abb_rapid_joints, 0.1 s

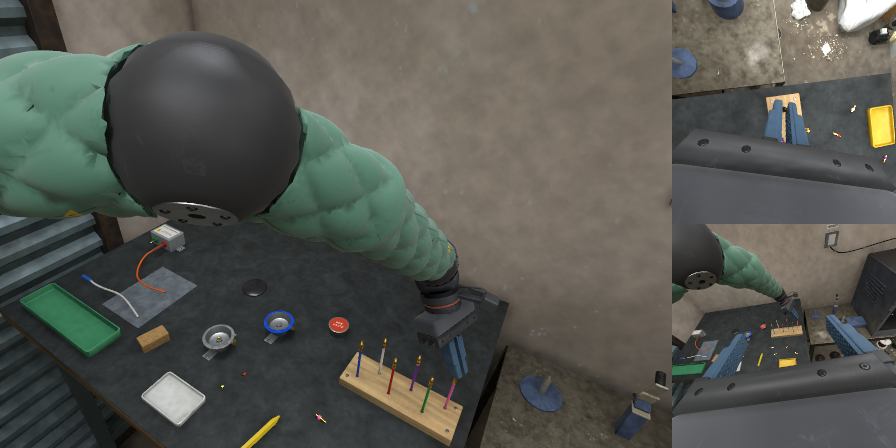R joints 46 47 -24 137 -108 63 12, 636 -121 560, 53 78 -34, 83 -55 5, 110. L joints 104 -18 140 80 97 62 58, 949 258 143, 27 -43 -86, -84 -55 1, 7. Torso joints 819. Camera 648 -154 727, 12 83 -54, 99 -11 6
T_ROB_R: MoveAbsJ [46.2,47.2,-23.9,137.0,-107.9,62.8,11.5], vmax, fine, tool0;
T_ROB_R: g_MoveTo 110.0;
T_ROB_L: MoveAbsJ [103.5,-18.3,140.2,79.6,97.5,61.7,57.8], vmax, fine, tool0;
T_ROB_L: g_MoveTo 6.9;
Set_torso [818.7];

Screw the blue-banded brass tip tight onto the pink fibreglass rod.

T_ROB_R: MoveAbsJ [46.0,47.3,-23.7,137.1,-107.8,62.7,11.5], vmax, fine, tool0;
T_ROB_L: MoveAbsJ [99.9,-15.3,137.6,69.3,85.3,73.9,41.6], vmax, fine, tool0;
T_ROB_L: g_MoveTo 0.0;
